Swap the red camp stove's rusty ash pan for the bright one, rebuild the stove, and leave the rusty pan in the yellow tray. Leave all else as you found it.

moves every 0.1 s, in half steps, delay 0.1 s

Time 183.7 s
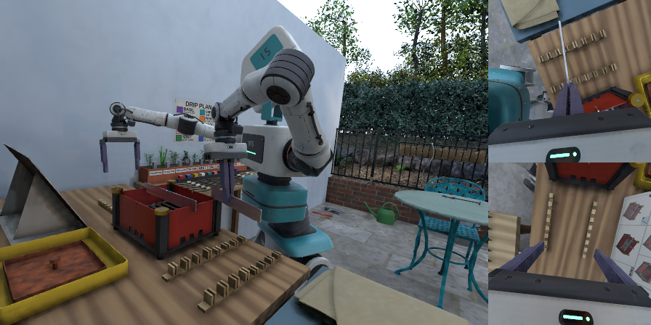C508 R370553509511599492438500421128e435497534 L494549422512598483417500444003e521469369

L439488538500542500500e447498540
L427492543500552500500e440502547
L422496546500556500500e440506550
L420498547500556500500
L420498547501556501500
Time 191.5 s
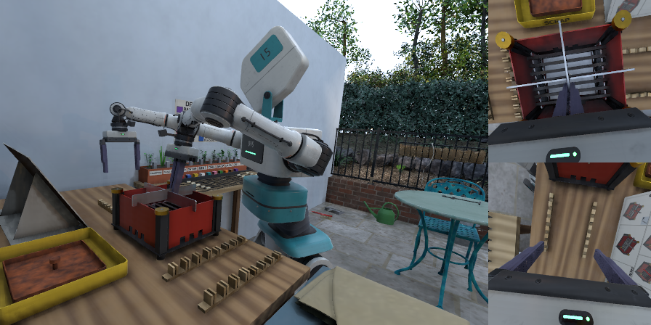C508 R370553509511599492438500421128e435498533 L444560453488598484421500561003e488484398

L500500500
hold
hold
L500500500500500500524
hold
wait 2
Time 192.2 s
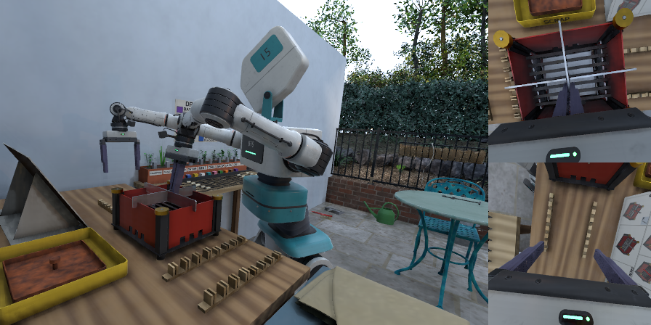C508 R370553509511599492438500421128e435498533 L444560453488598484421500561020e488484398

hold
hold
L500492500
L500468500
L503452497500500500540
L510454493500500500540
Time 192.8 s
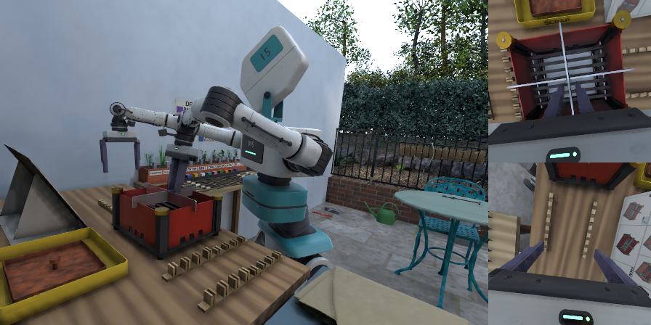C508 R370553509511599492438500421128e435498533 L444556453488598484421500561027e489482398

L520464483500500500540
L541472465500500500540
L561476448500500500540e543478438
L578476434500498500522e559476426
L588474427e569482419
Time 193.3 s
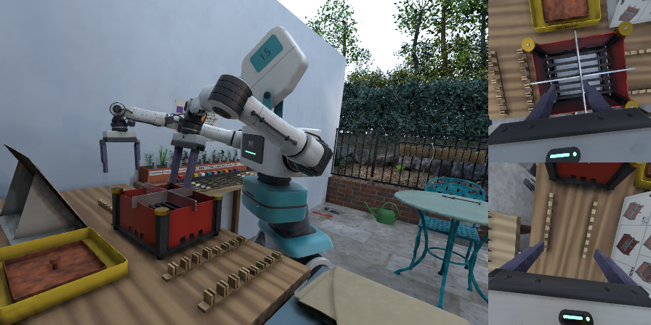C508 R370553509511599492438500421128e435498533 L455547443487598484421499561068e499476385

L591474425e576490417
L591474425500500497500e581496423
L590476426e587502429
L581478434
L563484450
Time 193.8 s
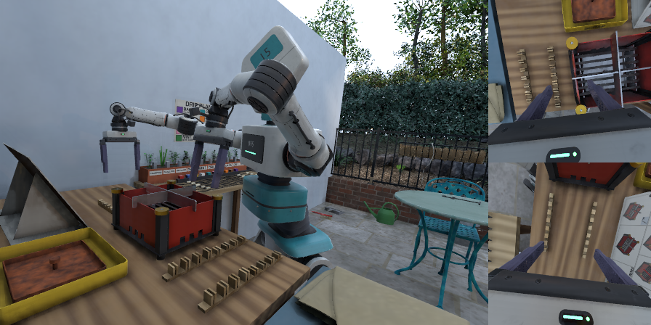C508 R370553509511599492438500421128e435498533 L479540423486598485421499561090e522476364

L539490468
L517496486
hold
hold
L500500500
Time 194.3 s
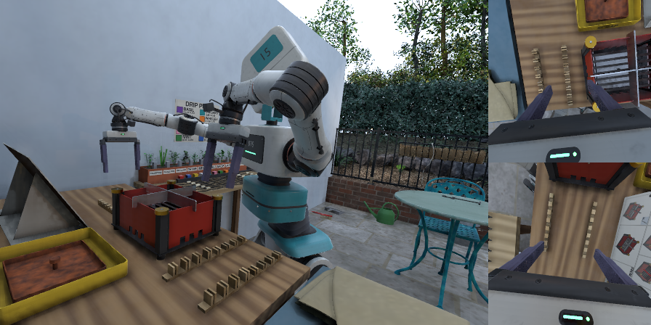C508 R370553509511599492438500421128e435498533 L486538417487598484421499561090e527477360

hold
hold
hold
hold
hold
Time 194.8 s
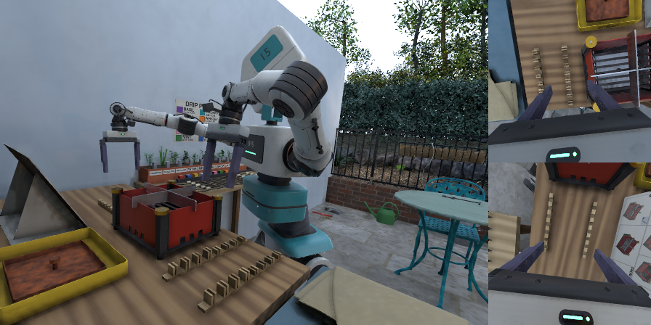C508 R370553509511599492438500421128e435498533 L486538417488598484421500561090e527477361

hold
hold
hold
hold
hold
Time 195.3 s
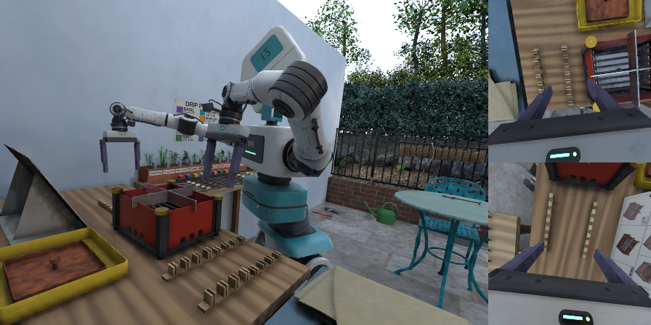C508 R370553509511599492438500421128e435498533 L486538417488598484421500561090e527477361

done
